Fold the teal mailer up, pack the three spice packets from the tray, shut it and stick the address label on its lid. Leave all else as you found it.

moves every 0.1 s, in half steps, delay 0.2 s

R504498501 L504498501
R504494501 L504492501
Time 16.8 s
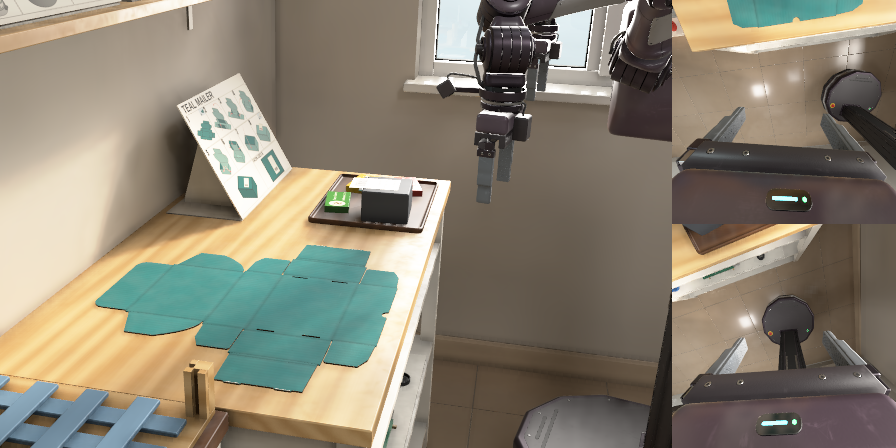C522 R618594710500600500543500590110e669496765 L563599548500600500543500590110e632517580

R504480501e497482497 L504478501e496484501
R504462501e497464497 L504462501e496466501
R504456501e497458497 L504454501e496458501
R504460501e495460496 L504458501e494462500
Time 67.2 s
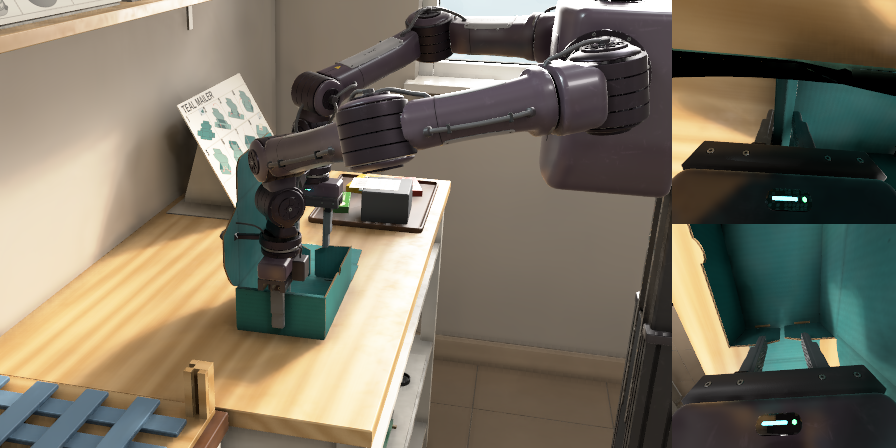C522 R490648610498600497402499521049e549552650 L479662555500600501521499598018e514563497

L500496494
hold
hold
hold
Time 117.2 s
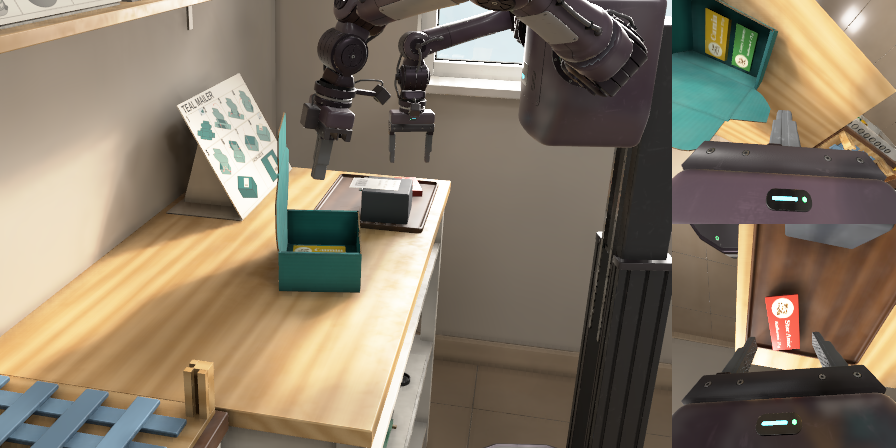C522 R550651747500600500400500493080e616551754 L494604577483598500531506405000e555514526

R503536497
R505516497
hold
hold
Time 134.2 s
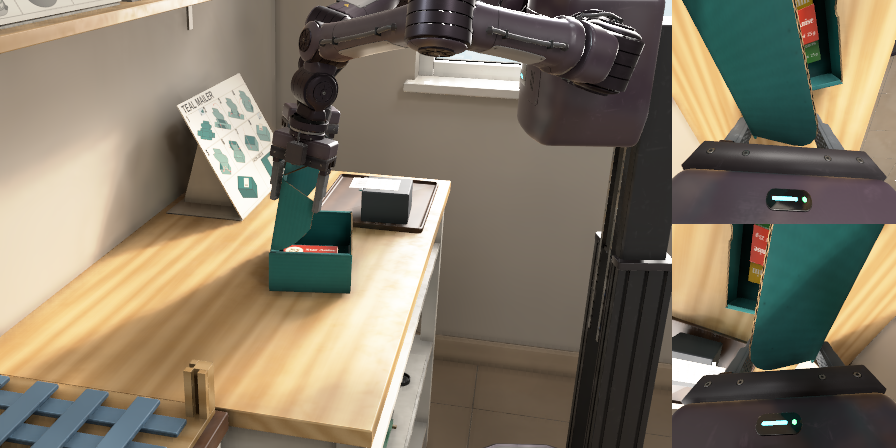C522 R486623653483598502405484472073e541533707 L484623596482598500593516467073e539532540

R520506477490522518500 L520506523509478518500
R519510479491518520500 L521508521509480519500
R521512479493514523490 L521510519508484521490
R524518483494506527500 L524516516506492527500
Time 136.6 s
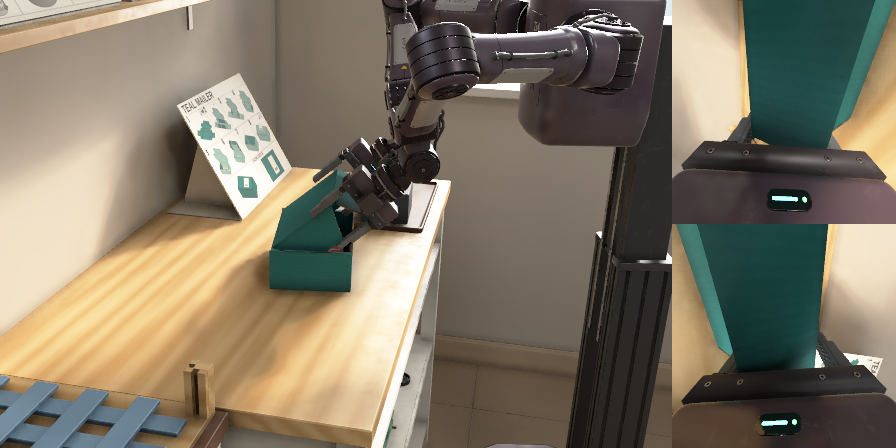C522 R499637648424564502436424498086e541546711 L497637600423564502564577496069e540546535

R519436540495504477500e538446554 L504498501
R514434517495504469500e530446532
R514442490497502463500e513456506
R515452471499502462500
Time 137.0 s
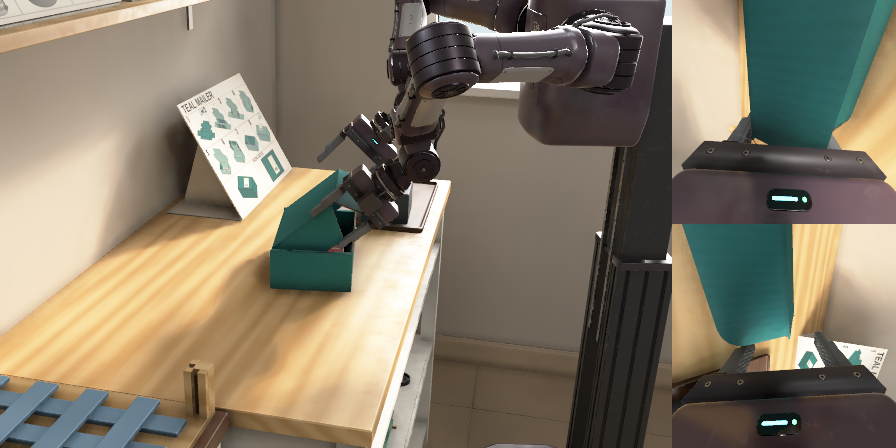C522 R502624656435576501424435501086e549536722 L498637600423564502564577495069e540545535

R513464460499502462500
R512476454499500462500e481470454
R510490447499500462500e476470438
R508500442499500462500e473480433
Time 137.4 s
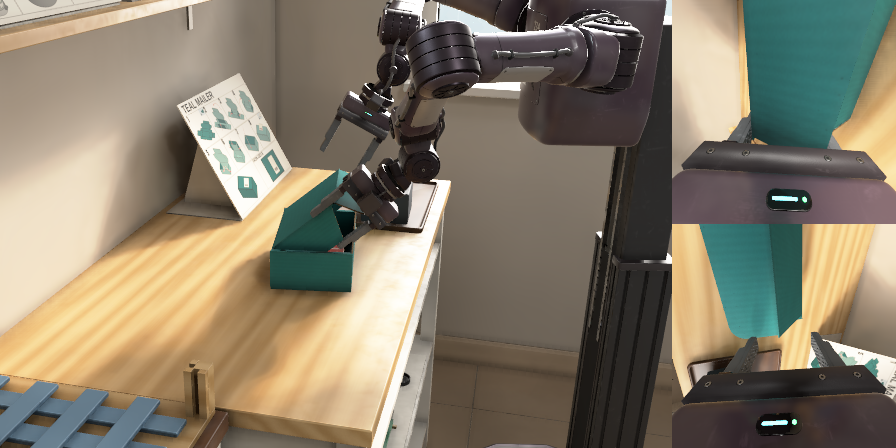C522 R505616649460592501408460502076e547528716 L497637600424564502564576495069e540545535

R507506439499500462500e473486426
R506508441499500464500e475492425
R506508441499500464500e477500419
R507506445498500466500e482502419
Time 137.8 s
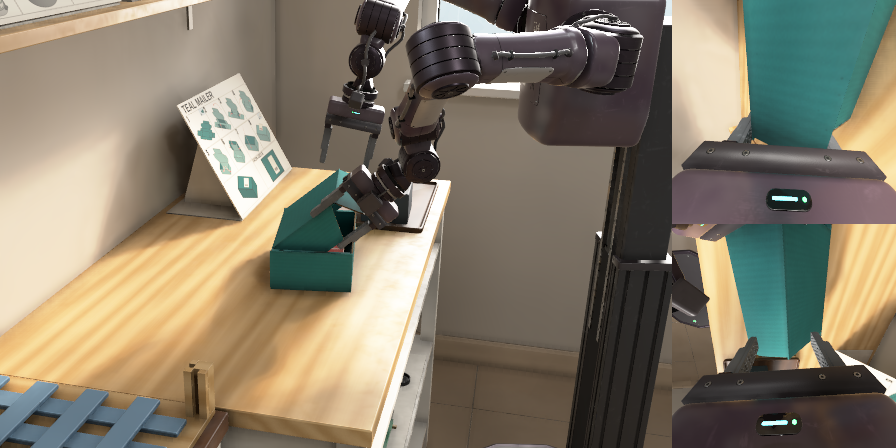C522 R506617637484599501401484503076e542525704 L497637600424564502564576495069e540545535

R504502466498500479500e492498447
hold
hold
hold
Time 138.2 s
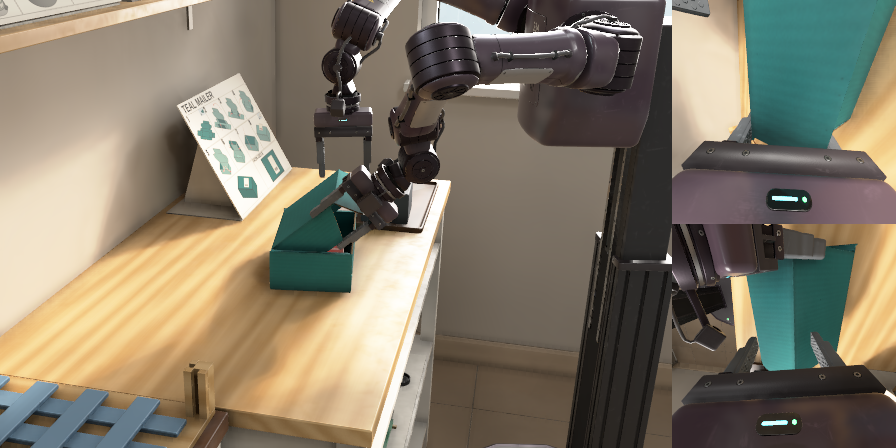C522 R506619627505600500400505503076e539524689 L497637600424564503564576495069e540545535

hold
hold
L501498503
R501498503 L501498504
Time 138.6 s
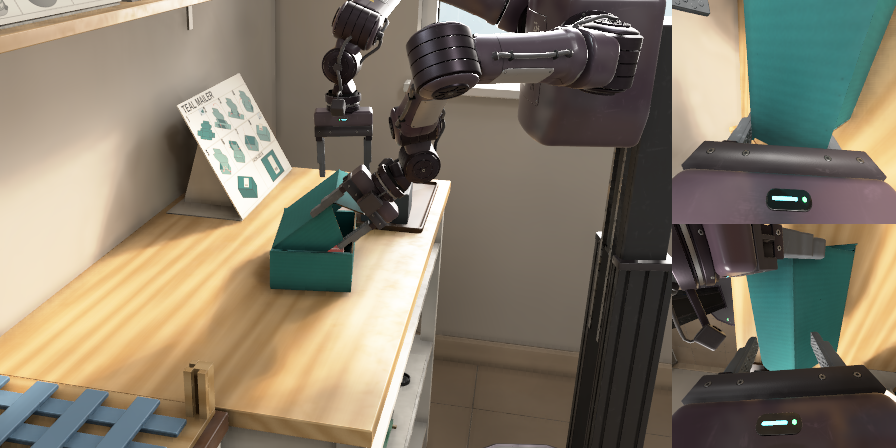C522 R506618627504600500400504503076e539524689 L497637600423564502564577495069e540545534

hold
L503498503
hold
hold
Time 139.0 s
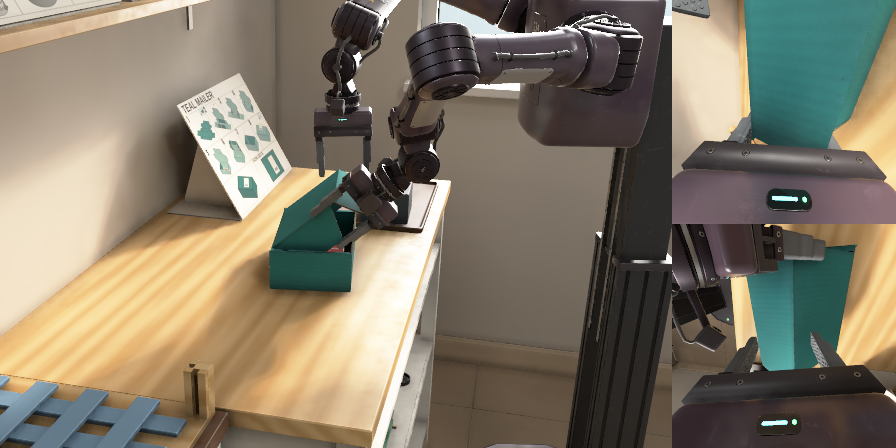C522 R506618628504600500400504503076e539524689 L497637600423564502564577495069e540546535

R502530507500504515497
R503556511500506525500
R506546508501504517500
R505522504 L501498503497500501517
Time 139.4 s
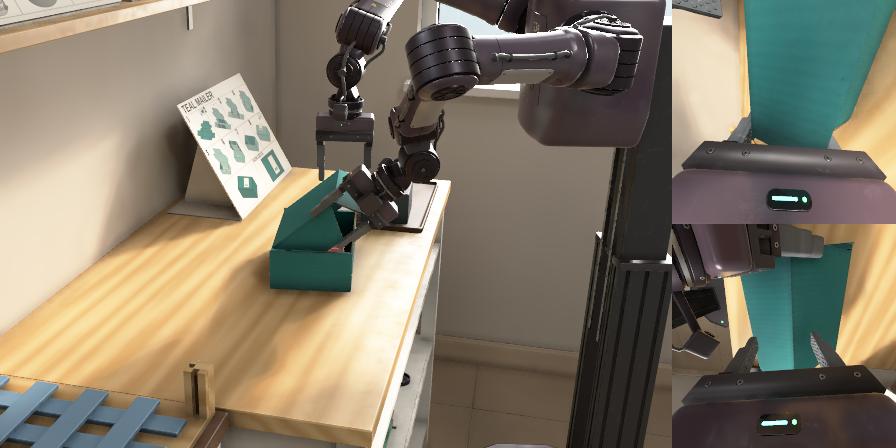C522 R506625629495600500400495505076e538527691 L497637600423564503564577495069e540546535

R504510501 L502498501
hold
hold
hold
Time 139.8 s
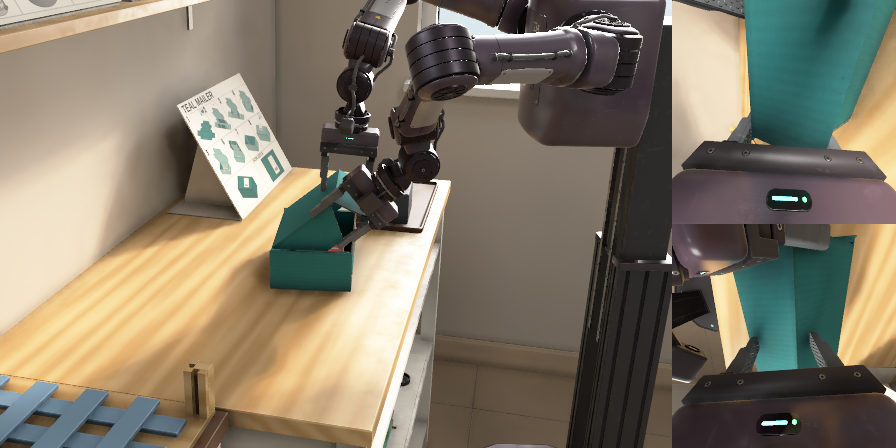C522 R506628629492600500400492506073e538528691 L497637600423564502564577495069e540546535

hold
L503496497
L505484470500500494500
L503472442500500485460e542460432
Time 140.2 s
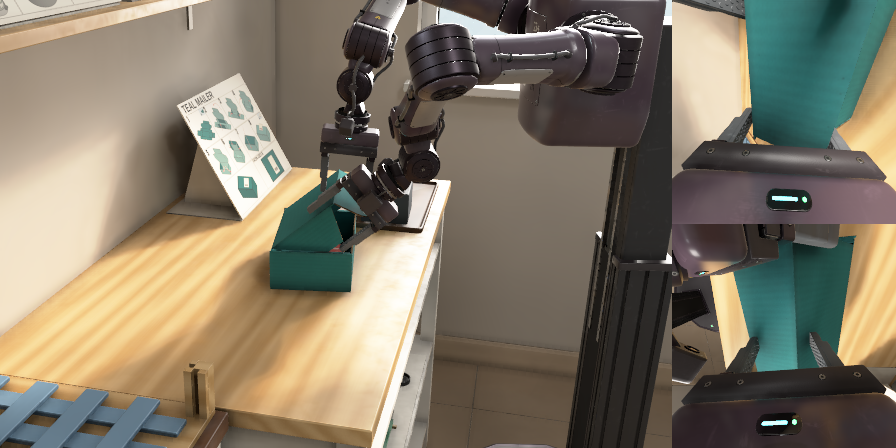C522 R506628629492600500400492506073e538528691 L497637600423564502564577495086e540546535

L487476448503502478460e552480422
L465488464505502470460e538492447
L448506484504502466500e510494488
L437520501505502464500
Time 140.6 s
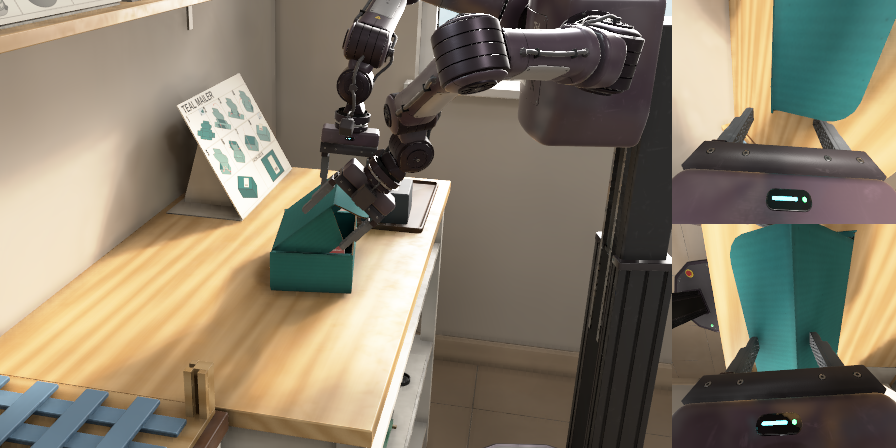C522 R507628629492600501400492506073e538528691 L494633589435576504576565496086e549541521

L435526507505502464460
L439526508504504466460
L447526517504504466460
L450526526504502466460
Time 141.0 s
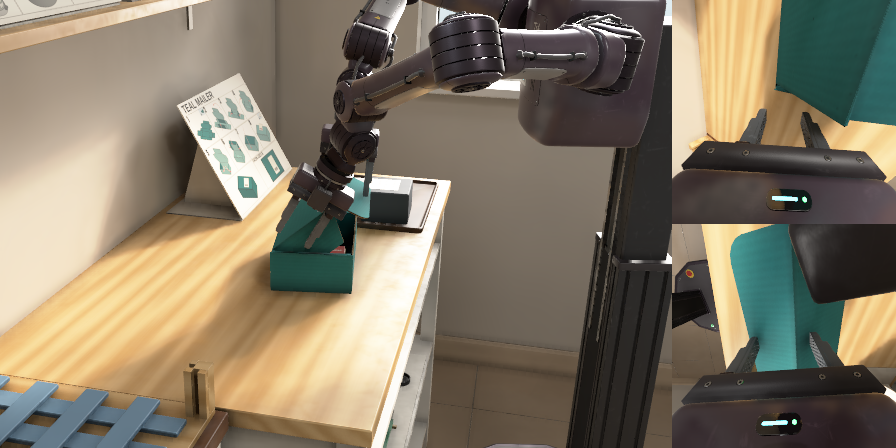C522 R506628629493600500400493506073e538528691 L479638590458590508590542496046e544542527

L456530534504502466468
L462530542504502466500
L471526552505502472500
R501500503499500502491 L481524561505502477500
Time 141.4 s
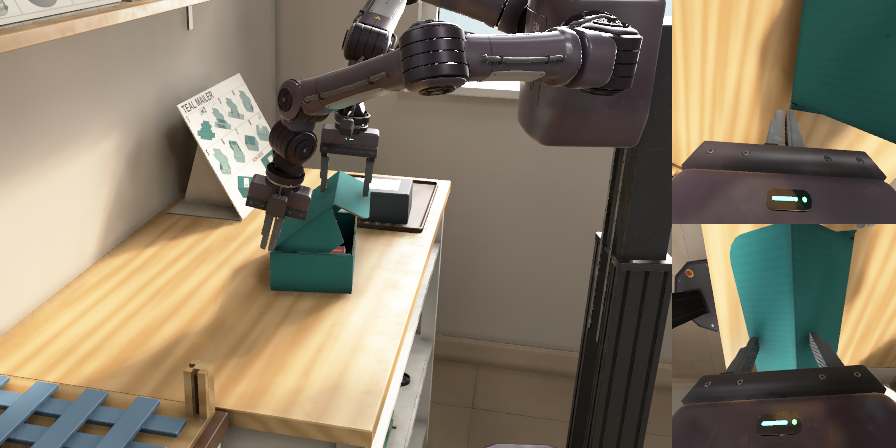C522 R506628629493600500400493506073e538528691 L468645596484598512599516495000e535547547

L497520575506500481500
R501502503500500506486 L512516588504500487500
R499506502501500517500 L524512564502500492500
R497508501502500528480 L532502525
